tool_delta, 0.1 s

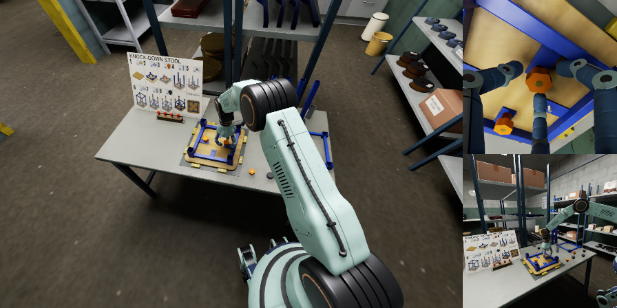R -26 730 554, 0 100 -1, -19 -1 -98, 44, tips 0 -30 146, 26 15 147, -26 15 147. Base. Camera 783, 0 84 55, 100 0 0

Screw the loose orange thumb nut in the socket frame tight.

R500499500500500504486t500511501i490494500m510494500 B500500500
